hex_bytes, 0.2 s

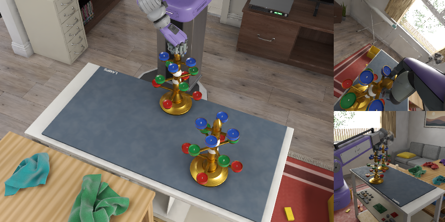R 46 851 1041, 0 100 0, 89 0 -45, 11, tips 15 26 122, 15 68 123, 7 36 86, -8 32 79, -18 32 70. Base. Camera 1163, 0 76 65, 100 0 0

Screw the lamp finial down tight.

8018018078038038E3FFF81287F7D68207517DD8007EE7D28017FE7E080B7F57D4800800800
